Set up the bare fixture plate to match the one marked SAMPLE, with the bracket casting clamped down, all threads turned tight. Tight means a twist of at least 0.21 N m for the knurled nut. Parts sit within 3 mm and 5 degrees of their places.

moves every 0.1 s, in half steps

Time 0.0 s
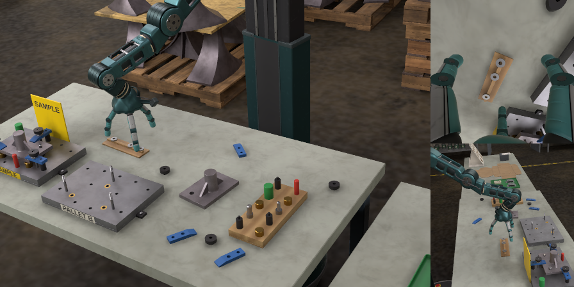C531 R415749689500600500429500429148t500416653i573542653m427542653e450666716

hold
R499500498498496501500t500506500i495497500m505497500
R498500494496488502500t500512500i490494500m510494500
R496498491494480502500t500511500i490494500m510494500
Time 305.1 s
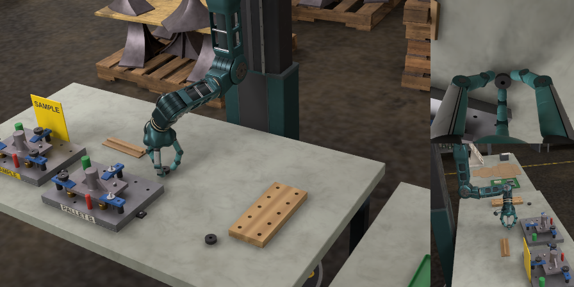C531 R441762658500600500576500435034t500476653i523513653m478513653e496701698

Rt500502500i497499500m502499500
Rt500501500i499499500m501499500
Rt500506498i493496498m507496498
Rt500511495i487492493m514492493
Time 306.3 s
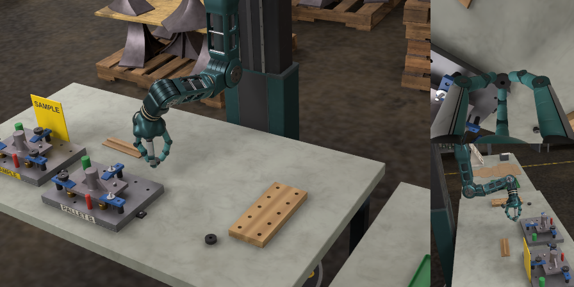C531 R435748648500600500589500455026t500480652i519511652m481511652e491701691

R461462437500452500500
R459464437500454500500
R459464437498454500500
R459462436498454500500
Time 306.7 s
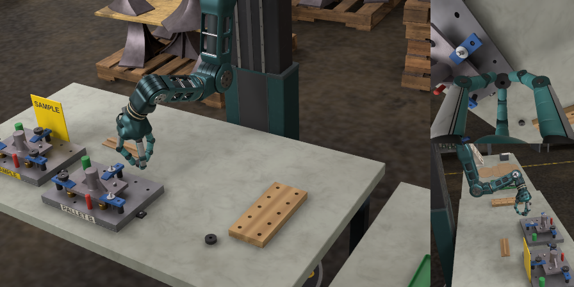C531 R427740636500600501599500487026t500480652i519511652m481511652e484700682

R461462435498452500500
R461462437500452500500
R461464437500454500500
R459462437498454500500
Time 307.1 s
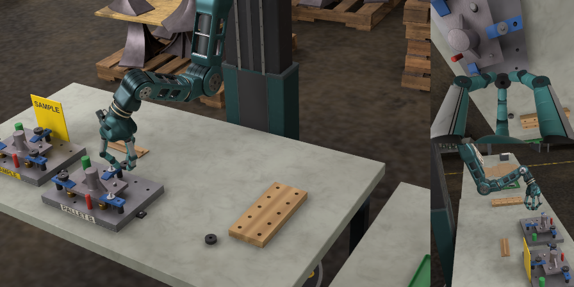C531 R418733622500600501598499521026t500480652i519511652m481511652e475697673

R459466437498454500500
R462476441498456500500
R468488448498462500500
R478508466498474500500
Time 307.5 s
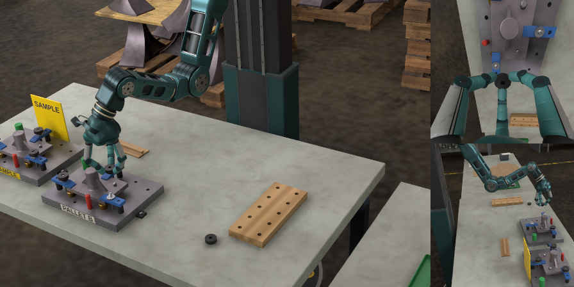C531 R410728610500600501587499550026t500480652i519511652m481511652e467692665

R490524482500486500500
R497528495
R500518498
R500512500498500500500
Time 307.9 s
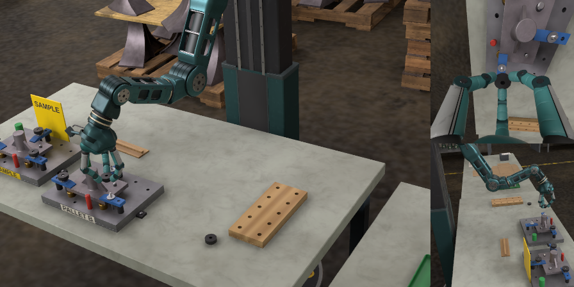C531 R409732608500600501583499555026t500480652i519511652m481511652e466692664

hold
R500504502
hold
hold
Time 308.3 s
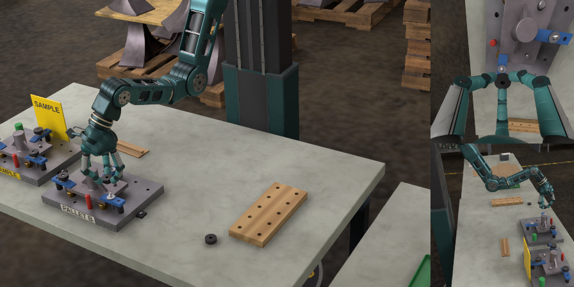C531 R409733608500600500583500555026t500480652i519511652m481511652e467692665

hold
R502516498
R503530495
R503538497
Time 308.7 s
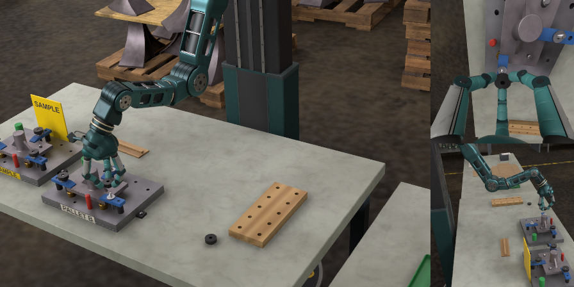C531 R409737607500600500583500555026t500480652i519511652m481511652e467692665

R502532498
R500530500
R500528502
R500522502
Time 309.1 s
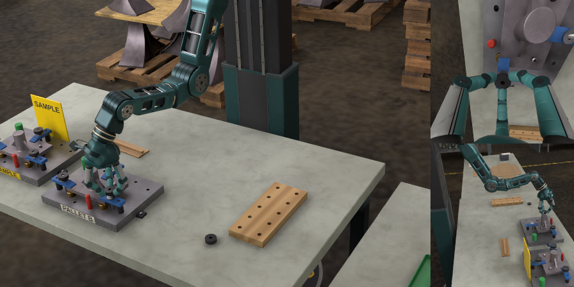C531 R409743607500600500583499555026t500480652i519511652m481511652e468693666

R500514500
hold
R502504500
hold
hold
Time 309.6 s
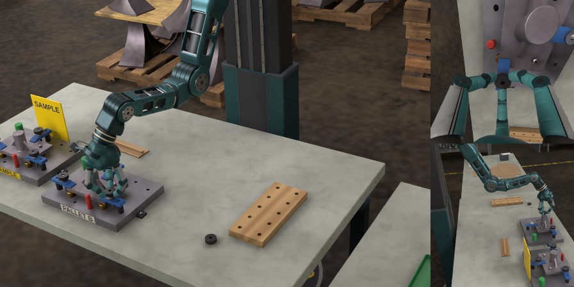C531 R409744607500600500583500555026t500480652i519511652m482511652e468693666

R502502500500520500500
R502500502500546500500
R502500502500578500500
R502502502502602500500
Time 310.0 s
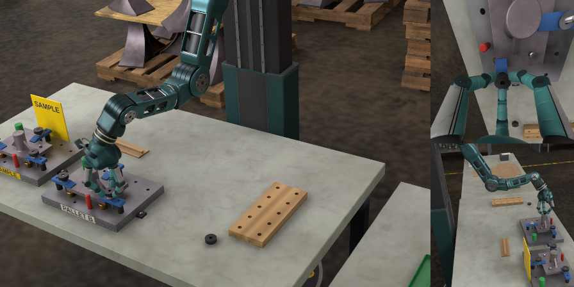C531 R409744608500600500596500529026t500480652i519511652m481511652e468692663

R502502500502616500500
R504500499500620500500
R502500500500620500500
R502502500502620500500
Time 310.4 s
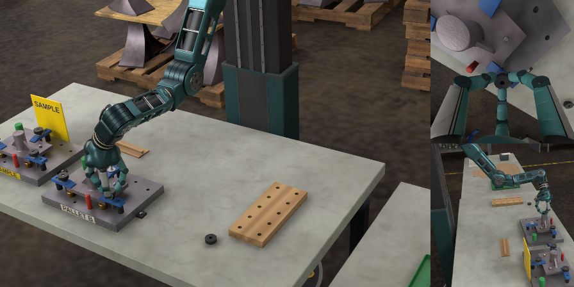C531 R409744608500600499586499450025t500480652i519511652m482511652e463685653

R502500498502620500500
R502500498502620500500
R502500498500620500500
R502500498498620500500
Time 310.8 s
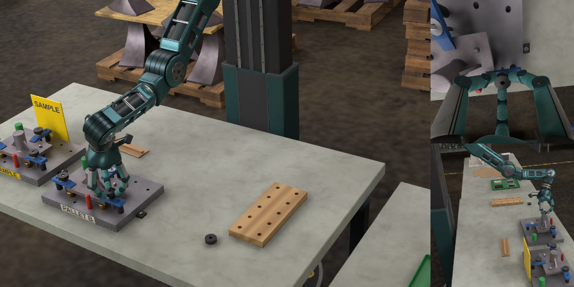C531 R409744608499600500520500402025t500479652i519511652m482511652e453671641

R502500500494620501500
R502500500492620502500
R502500500492620500500
R500500498493620495500
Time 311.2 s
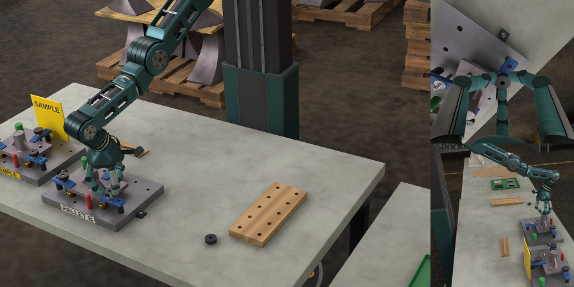C531 R409744608496600497440495420025t500480652i519511652m481511652e443662640

R500500498498618492500
R498500498502618491500
R498502498503618493500
R498502498501620496500
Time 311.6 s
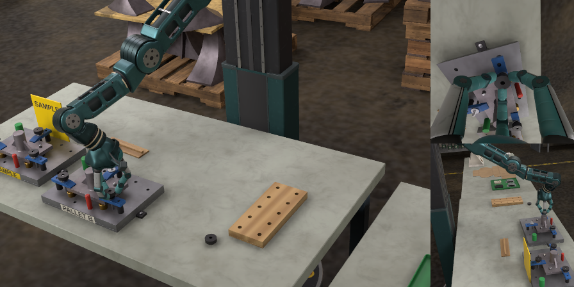C531 R409744608499600501400499490025t500480652i519511652m481511652e439664647

R498500500498618498500
R500502500498618500500
R500502500498618500500
R500502500498620500500
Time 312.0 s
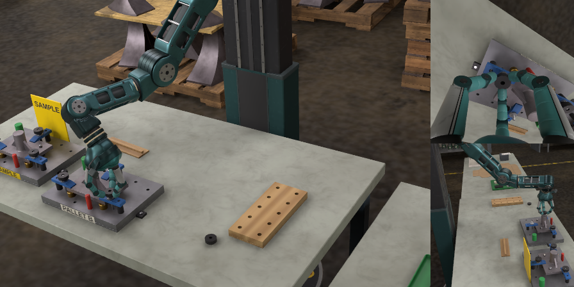C531 R409744607500600501426499567025t500480652i519511652m481511652e448681659

R500500502498620502500
R500500502500620502500
R500502502500618502500
R500502502498614502500
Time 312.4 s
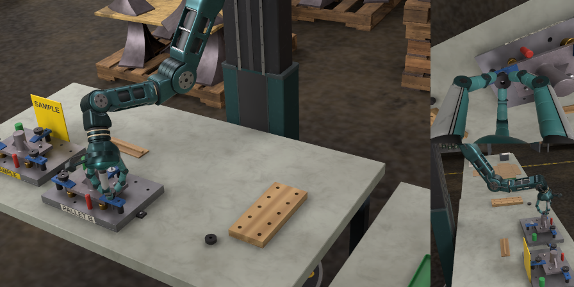C531 R409744607501600501501499600025t500480652i519511652m481511652e460690666

R502500502498598502500
R502500502500574502500
R502502500500542502500
hold
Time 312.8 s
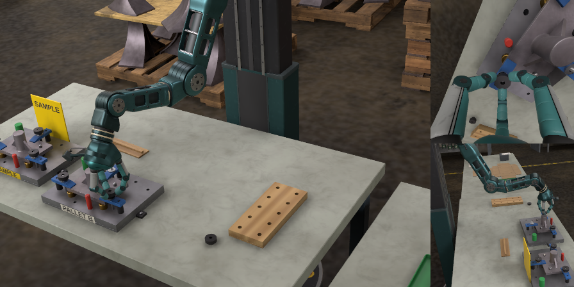C531 R409744607501600500552500585025t500480652i519511652m482511652e466693668

R502500502
hold
Rt500509497i489493495m511493495
Rt500503499i496498498m504497498
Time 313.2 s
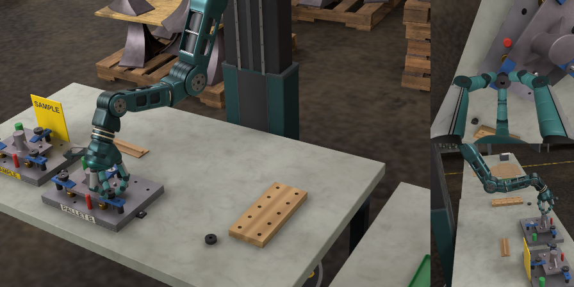C531 R409744607500600499553500585026t500479652i519511652m482511652e466693668

R502498502502494500500t500499500i501500500m499500500
R500498502502476500500t500499500m499501500
R500500502502452500500t500499500i501501500m498501500
R500500502500422500500t500499500i501501500m498501500
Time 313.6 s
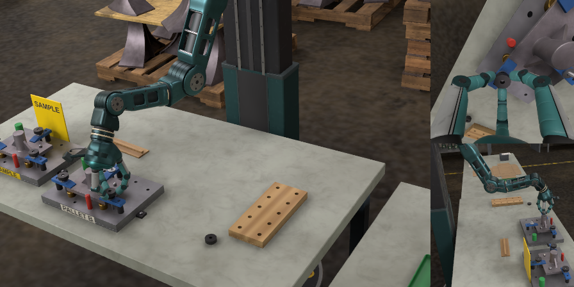C531 R410744608501600500539499592030t500477652i521512652m480512652e465693668

R500500500500398500500t500499499
R498500500500386500500
R498500498500382500500
R498498498498382498500
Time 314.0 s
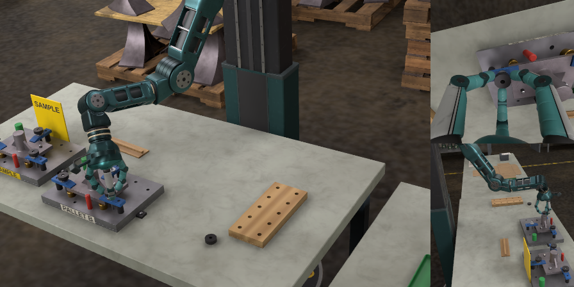C531 R410744608500600501464499593033t500476652i522513652m479512652e456687664

R498498498500382498500
R498500500500382498500
R500500498500382500500t500499501m499500500
R500498500500382500500t500498501i501500500m499501500
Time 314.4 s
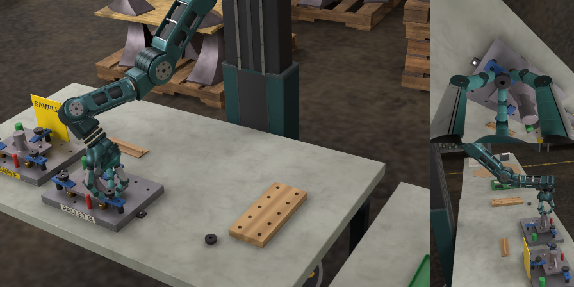C531 R409744608500600500407499536033t500475652i522513652m479512652e444675654

R500498498498382502500
R502498500499382504500
R504498501497382507500
R504498501499382506500
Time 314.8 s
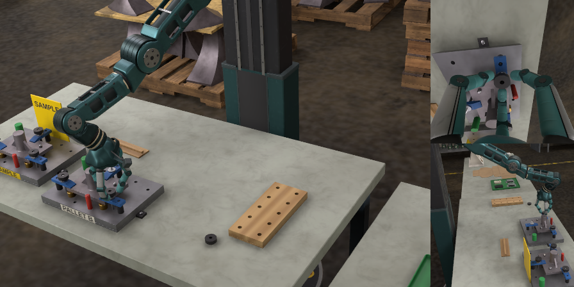C531 R409744608497600497411496455035t500474652i523513652m478513652e440662643

R502500500503382503500
R500500498506382501500
R500500498508382498500
R500502498506382499500
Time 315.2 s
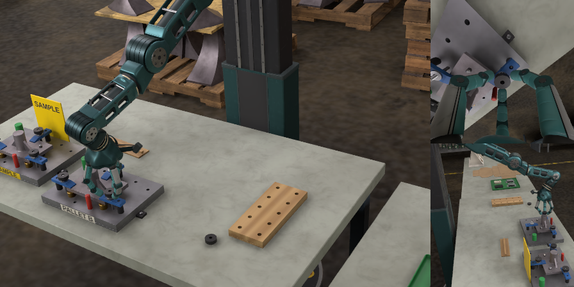C531 R409744608499600498474498404035t500474652i523513652m478513652e445661638

R500502498504382499500
R502502502502382502500
R502500502500382502500
R502502502500382502500
